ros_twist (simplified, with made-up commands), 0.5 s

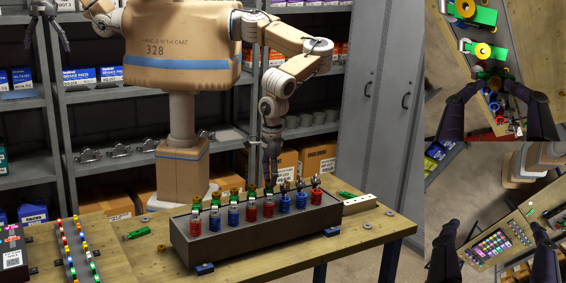R 311 -355 1362, 0 0 -100, 0 100 0, 126, tips 0 -74 146, 0 74 147. L 362 396 997, 0 0 -100, -92 -40 0, 31, tips 0 24 146, 0 -24 147. Base. Camera 1574 528 1582, -91 -23 -35, -25 97 0

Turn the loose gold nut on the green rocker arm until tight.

right_twist: {linear: {x: 0.000, y: 0.000, z: 0.000}, angular: {x: 0.00, y: 0.00, z: 0.00}}
right_gripper: {position: 0.126}
right_thumb: {thumb_x: 0.000, thumb_y: 0.000, thumb_z: 0.000}
right_index: {index_x: 0.000, index_y: 0.000, index_z: 0.000}
left_twist: {linear: {x: 0.000, y: 0.000, z: -0.001}, angular: {x: 0.02, y: 0.00, z: -0.24}}
left_gripper: {position: 0.006}
left_thumb: {thumb_x: 0.000, thumb_y: -0.020, thumb_z: -0.003}
left_index: {index_x: 0.000, index_y: 0.027, index_z: -0.005}
cmd_vel: {linear: {x: 0.000, y: 0.000}, angular: {z: 0.000}}
